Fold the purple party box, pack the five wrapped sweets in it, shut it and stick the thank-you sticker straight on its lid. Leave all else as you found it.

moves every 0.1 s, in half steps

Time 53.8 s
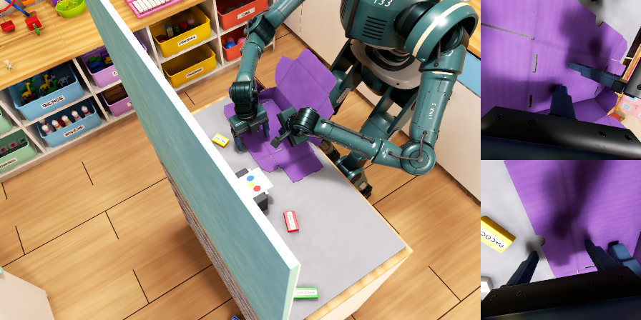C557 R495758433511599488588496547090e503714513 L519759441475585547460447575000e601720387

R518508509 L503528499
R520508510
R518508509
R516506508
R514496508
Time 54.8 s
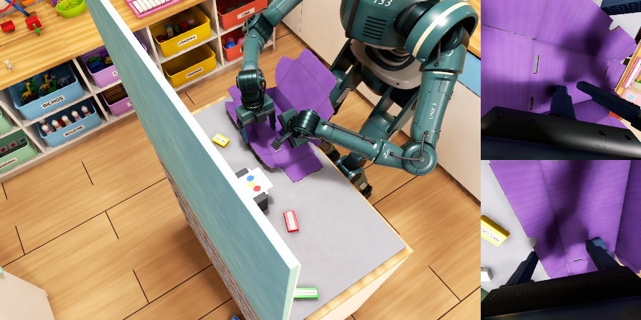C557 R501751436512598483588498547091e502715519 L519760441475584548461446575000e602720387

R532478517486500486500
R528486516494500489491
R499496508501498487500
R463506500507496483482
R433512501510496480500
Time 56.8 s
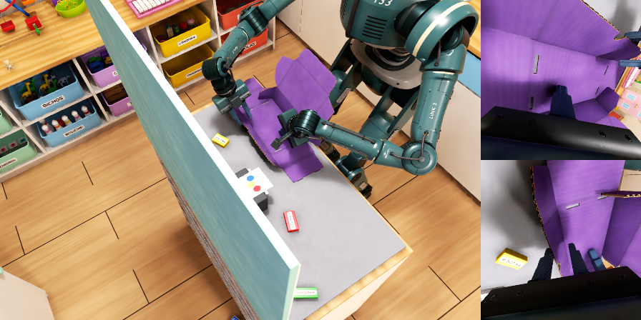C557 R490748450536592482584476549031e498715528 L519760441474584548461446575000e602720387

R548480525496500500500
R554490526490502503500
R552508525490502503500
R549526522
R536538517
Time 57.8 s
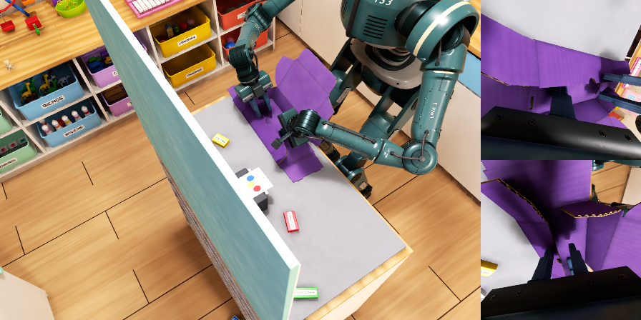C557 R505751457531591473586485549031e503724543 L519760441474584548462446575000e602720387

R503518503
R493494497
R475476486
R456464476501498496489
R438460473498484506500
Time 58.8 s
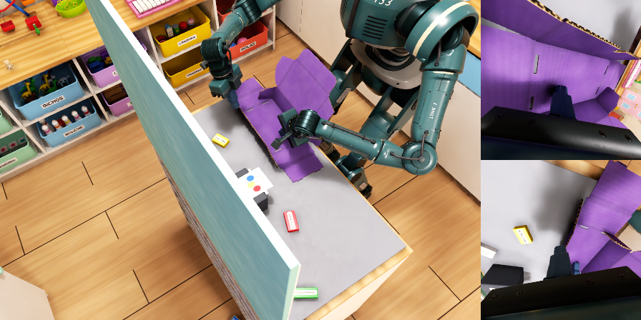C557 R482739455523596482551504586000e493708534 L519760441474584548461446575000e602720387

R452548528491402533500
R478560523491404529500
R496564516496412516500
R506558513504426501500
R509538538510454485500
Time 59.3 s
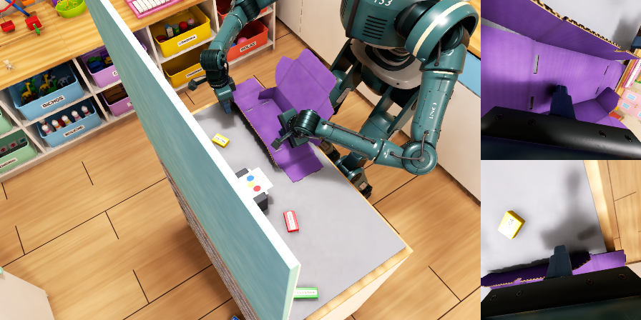C557 R474754462514599491461514591000e493708538 L519760441474584548461446575000e602720387

R511514569513480473500
R533500569506496479500
R562496544497502490500
R572494503494502509500
R565492467494502526500
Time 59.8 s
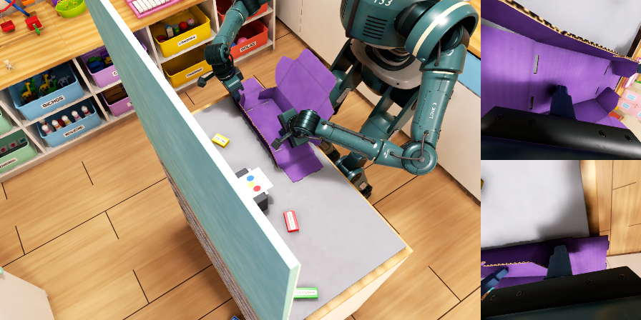C557 R486754474524597495456516588000e494710549 L519760441474584548461446575000e602720387

R548494450498500533500
R529498449504500534500
R514500449505500530500
R504502452504500523500
R493504458501500513500
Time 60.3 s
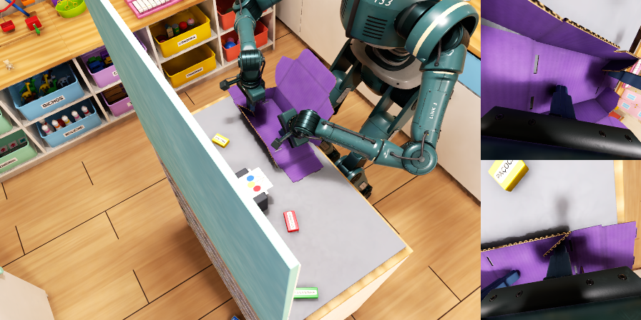C557 R493754461496600496453501588000e494711538 L519760441474584548461446575000e602720387

R488502465500504504500
R500500478498528493500e509512478
R516494491495558485500 L503520499
R524494499492574482500 L503490493
R529496498492578482500 L506450485499500497500
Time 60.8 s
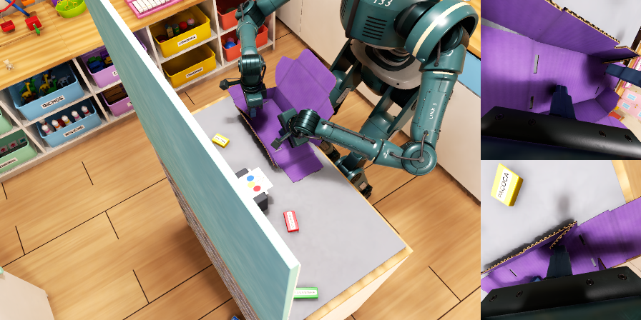C557 R495753457501600494488506599000e497714534 L519759441475585547461447575000e601720387

R530500499493578480500 L515416463504500506500
R530502499493578480500 L530406441510498513500
R528508500494578483500 L561436427517498517500
R529512498494576483500 L590474426522498521500
R527514498492576482500 L612506439525498523500
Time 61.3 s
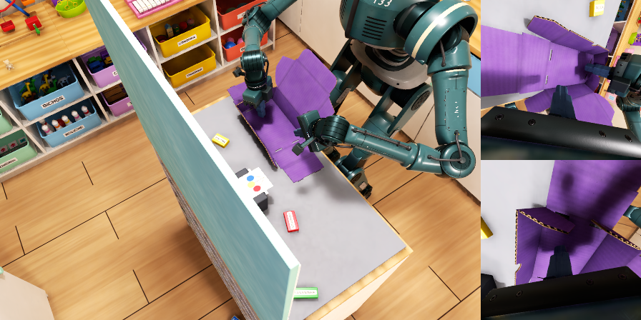C557 R503754456511598483558507581000e503723538 L532742426465575555467434568000e623710378

R523516501492572482500 L623524461526498521500e669422496
R514526501496548488500 L605532494521498517500
R506534500 L577536528518498516500
R500530500501504498500 L548530536513500510500
R500522500 L521516517
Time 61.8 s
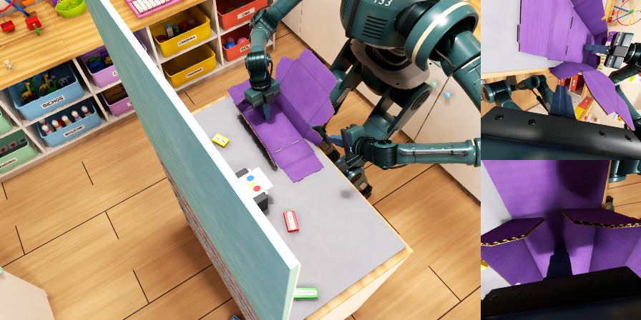C557 R507758457512596475583503555000e508729542 L556749426453558567477419554000e653695379

hold
L498502499
hold
L493508512
L481524531
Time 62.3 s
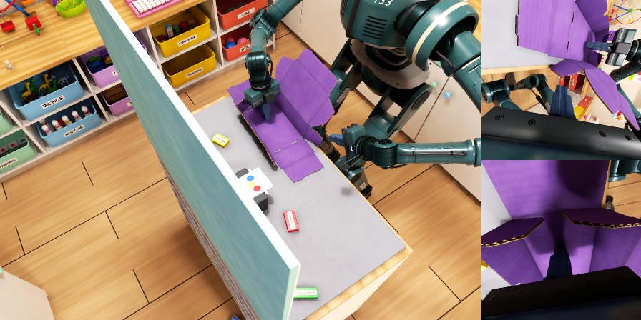C557 R507758457512596476584503555000e508729542 L556750429453557567478419554000e652696380

L469530539
L460526529
L456518502496502494500
L456514465490504483500
L449510450483506472500
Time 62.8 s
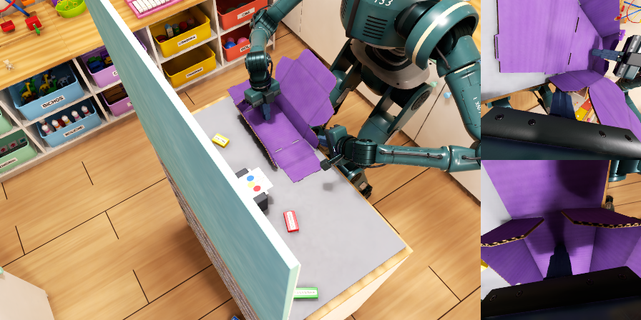C557 R507758457512596476584503555000e508729542 L545756429460564565472423558000e642709381

L441504459477508465500
L435498485472510461500
L435496517473510459500
L444498538472510457500
L462502543472510457500
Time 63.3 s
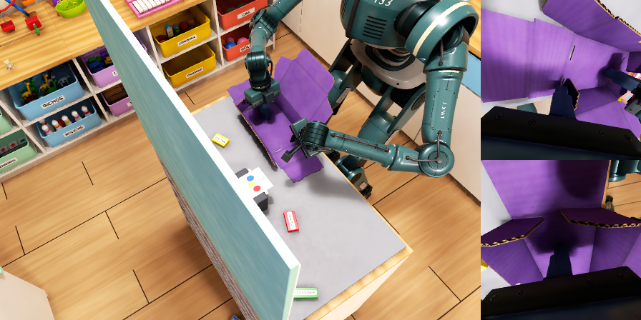C557 R507758457512596476584503555000e508729541 L530756431495587549455454576000e608715382

L477504547469510460500
L490504552465508463500
L502504550467506470500
L513504542474506479500
L503486520481504493500e463478511
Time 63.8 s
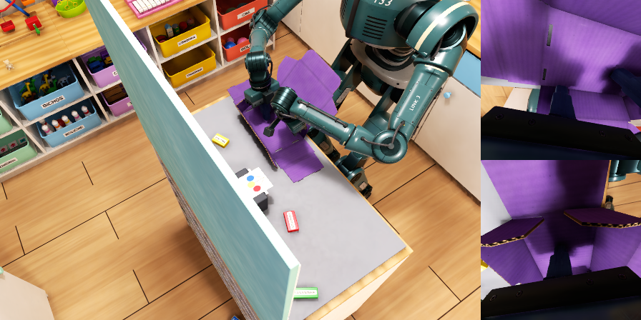C557 R507758457512596476584503555000e508729541 L530756442522595523452490587000e582713392

L471452493489500506500e468454494
L445432465492498516500e476444484
L433430441493498523500
L426448421496500522500
L418474403500500517500
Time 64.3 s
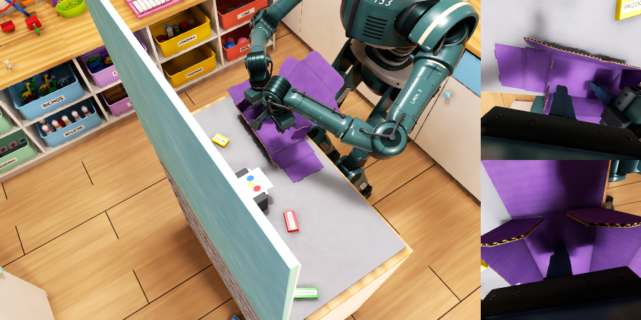C557 R507758457512596476584503555000e508729542 L514740428506598516453489588000e577700388

L418510403502498512500
L427546419
L446572446
L477586478
L516574487503502493500
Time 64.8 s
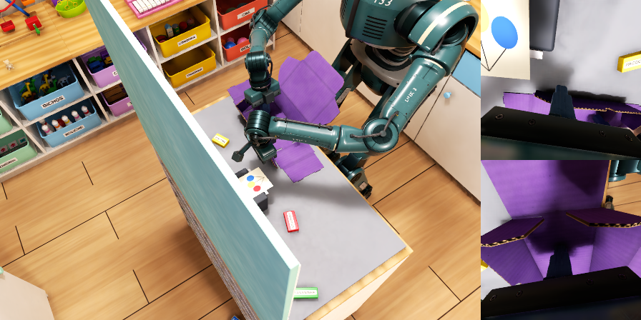C557 R507758457512596476584503555000e508729542 L501755413504598517453486587000e573701392

L552538471510502480500
L572510477513502479500
L576500509512500492500
L558496544502500505500
L525494566489498517500e533508483
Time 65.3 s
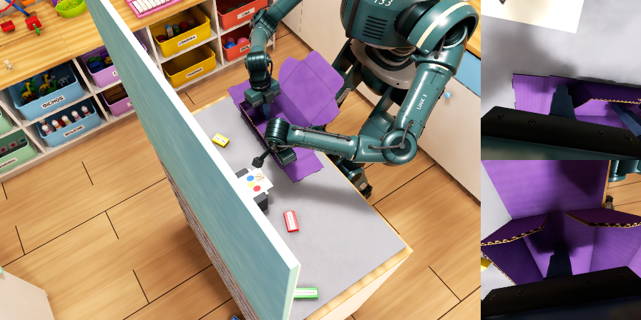C557 R507758457512596476584503555000e508729542 L518756416510597523452484587000e584706386

L497494572479498522500
L481496559471500519500
L470498542471500514500
L464502535476500512500
L462502526484500509500
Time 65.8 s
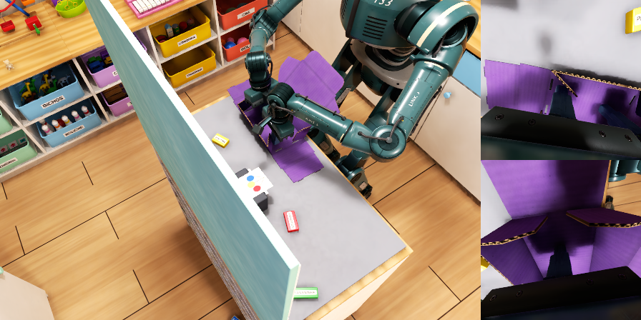C557 R507758457512596476584503555000e508729541 L512755429495600500453498588000e578705390

L463504513
L480488512
L512458518500500500500
L539436505
L549432474
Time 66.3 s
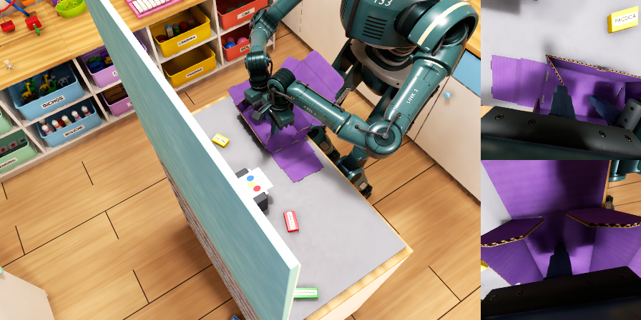C557 R507758457512596475584503555000e508729541 L512748433493600497453500588000e575703391

L555446442503500499540
L562468415506500496540
L566500404509500495540
L565534405510500496540
L557566421510500497534
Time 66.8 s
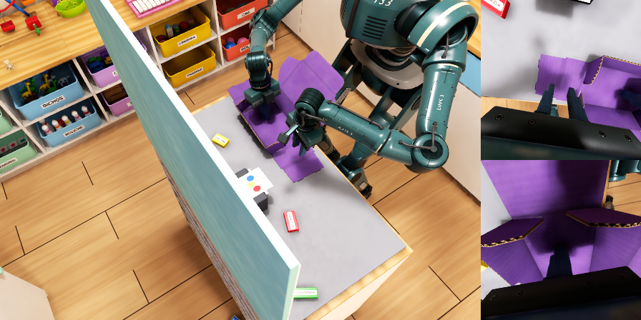C557 R507758457512596476584503555000e508729542 L531744410495600503453495588030e597699377

L542592443510500497500
L527592465
L510568487503500499500
L501538498
L498516499
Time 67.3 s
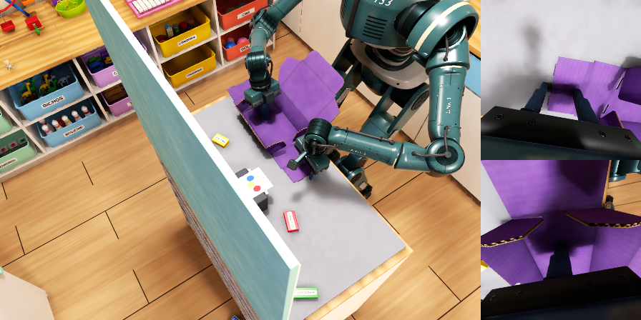C557 R507758456512596475584503555000e508729542 L536760404496600507453492588050e608704376

hold
hold
L488508515
L479502526
L480492529
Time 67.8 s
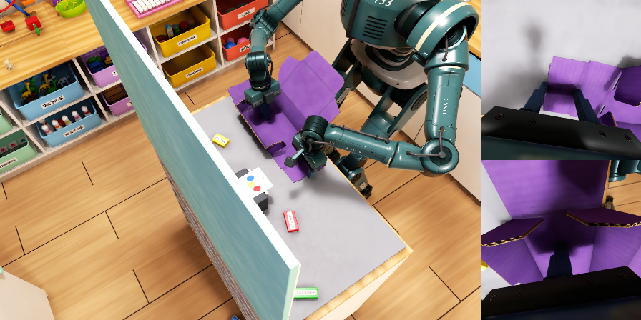C557 R507758456512596476584503555000e508729542 L534760406498600505453494588052e605705377

L487482516
L487474516
L486470520
L484466524
L482466529
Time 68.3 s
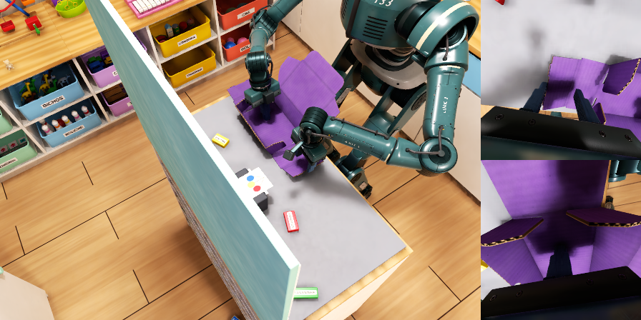C557 R507758457512596476584503555000e508729542 L533753408498600505452494588052e603703377

L480470533
L479474537
L475482542
L474488544504502501494
L475498542
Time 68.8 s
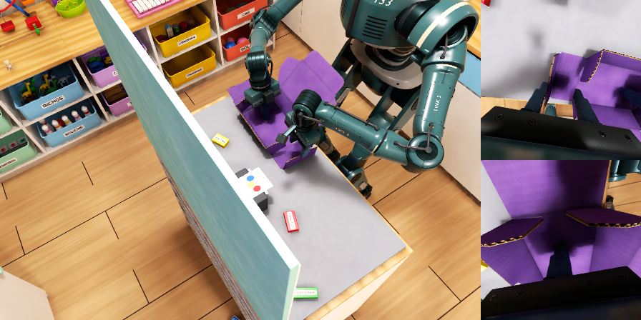C557 R507758457512596475584503555000e508729542 L528746417497600506453494588046e596702379

L480502533504500501472
L502492490
L524480445502500501463
L539484419496500499500
L542502416493500497500
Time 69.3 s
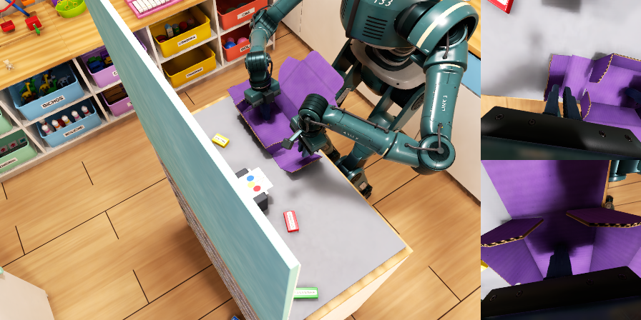C557 R507758457512596476584503555000e508729542 L533743408497600505453495588005e601700376

L534528430491500496500
L523552449491500494500
L510568476
L500570496
L497546503
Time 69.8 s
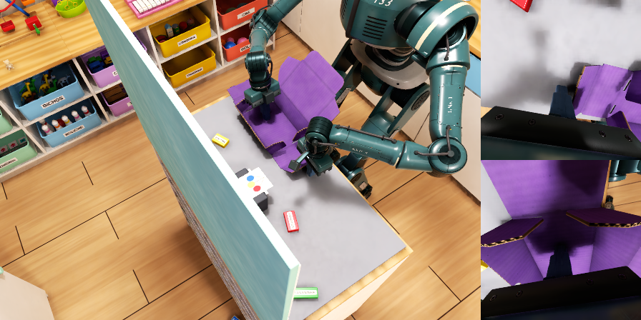C557 R507758457512596476584503555000e508729542 L538758399500600500453500588000e608702375

L497518503
hold
hold
L484508524
L472516549
